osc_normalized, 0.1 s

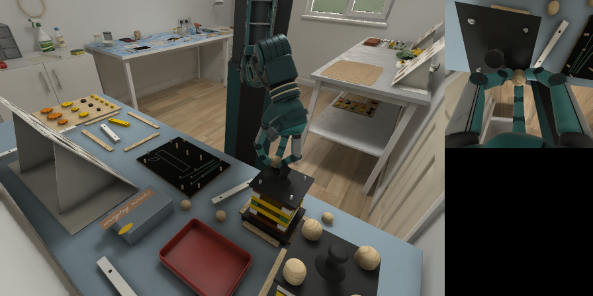R 435 115 153, 0 0 -100, -72 -69 0, 24, tips 0 -20 153, 17 10 152, -18 10 152. Base. Camera 900 75 501, -80 -16 -58, -23 97 3

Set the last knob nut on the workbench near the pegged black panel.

[0.002, 0.000, 0.001, 0.000, -0.001, 0.055, 0.90, 0.000, -0.007, 0.006, 0.011, 0.005, 0.003, -0.015, 0.010, 0.004, 0.000, 0.000, 0.000]
